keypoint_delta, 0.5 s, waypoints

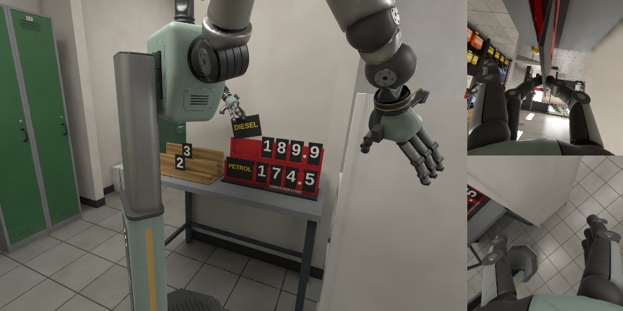R 378 146 531, 46 81 36, 50 10 -86, 126, tips 0 -75 145, 23 74 147, 0 74 147, -23 74 147. L 64 173 1376, 62 67 -41, 47 9 88, 0, tips 0 8 144, 23 -83 144, 0 -7 146, -23 -79 145. Base. Camera 529, 1 28 96, 100 -4 0

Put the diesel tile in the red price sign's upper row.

R500500499499500501499500501 L526501487468536520465534512t500479488i500496497m500532479r500499500 B500500500
